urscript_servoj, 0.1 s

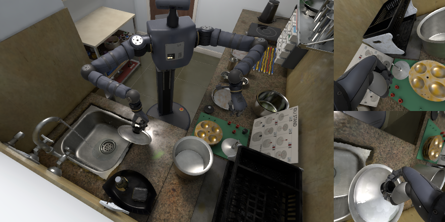R joints 66 70 -74 118 68 -72 -63, 489 -338 159, 48 -50 -72, -9 79 -61, 30, tips 15 27 124, 24 71 126, 6 74 125, -10 43 56, -22 42 51. L joints 97 50 -98 108 59 -71 70, 585 209 244, 1 0 -100, -100 -9 0, 0, tips 21 -44 80, 17 -47 124, 6 -44 75, -10 -40 66, -22 -39 60. Torso joints 771. Base. Camera 1012 -303 1028, -56 16 -81, 26 96 1
servoj([1.1545, 1.2213, -1.2913, 2.0540, 1.1943, -1.2591, -1.0986]) # right
rq_move(174) # right
set_thumb([0.015, 0.027, 0.124]) # right
set_index([0.024, 0.071, 0.126]) # right
set_middle([0.006, 0.074, 0.125]) # right
set_ring([-0.010, 0.043, 0.056]) # right
set_little([-0.022, 0.042, 0.051]) # right
servoj([1.6913, 0.8764, -1.7020, 1.8856, 1.0297, -1.2318, 1.2140]) # left
rq_move(255) # left
set_thumb([0.021, -0.044, 0.080]) # left
set_index([0.017, -0.047, 0.124]) # left
set_middle([0.006, -0.044, 0.075]) # left
set_ring([-0.010, -0.040, 0.066]) # left
set_little([-0.022, -0.039, 0.060]) # left
set_torso([0.771])
set_base([0.000, 0.000, 0.0000])

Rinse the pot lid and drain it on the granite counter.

servoj([1.1545, 1.1626, -1.2587, 1.9728, 1.3607, -1.2470, -1.1150]) # right
rq_move(213) # right
set_thumb([0.018, 0.055, 0.114]) # right
set_index([0.022, 0.053, 0.121]) # right
set_middle([0.006, 0.060, 0.121]) # right
set_little([-0.021, 0.041, 0.051]) # right
set_index([0.017, -0.048, 0.125]) # left
set_middle([0.006, -0.044, 0.074]) # left
set_base([0.000, 0.000, -0.0001])
